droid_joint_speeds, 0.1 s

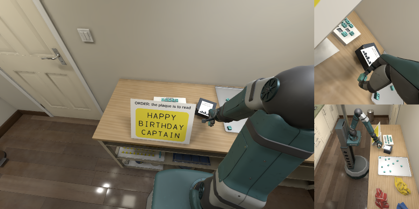R joints 15 14 139 -5 -16, 453 -97 85, -11 -14 -98, 99 -3 -11, 9, tips 15 31 124, 15 65 125, 7 44 68. Torso joints 620. Base. Camera 15 182 747, 63 7 -77, 12 -99 0

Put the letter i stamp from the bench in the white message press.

[-0.49, 0.02, -0.61, 0.73, 0.33, 1.00, 0.000, 0.000, 0.000, 0.000, 0.000, 0.000, 0.000, 0.000, -0.010, 0.000, 0.000, 0.000, 0.00]
